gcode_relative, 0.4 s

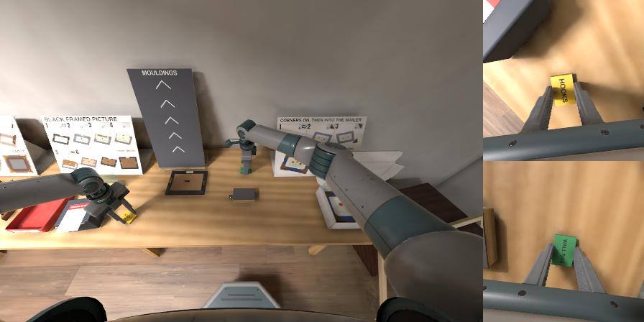R 700 -22 16, 0 0 -100, 100 -3 0, 39. L 439 493 16, 0 0 -100, 90 -44 0, 39. Base. Head 0 48. Camera 135 3 713, 67 0 -75, 0 -100 0

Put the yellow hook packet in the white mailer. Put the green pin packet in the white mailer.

T1 G91 G1 X-0.4 Y0.0 Z19.8 A-0.1 B0.1 C-0.5 S35.1
T2 G91 G1 X0.0 Y-0.7 Z20.4 A-0.1 B0.2 C-0.5 S34.7
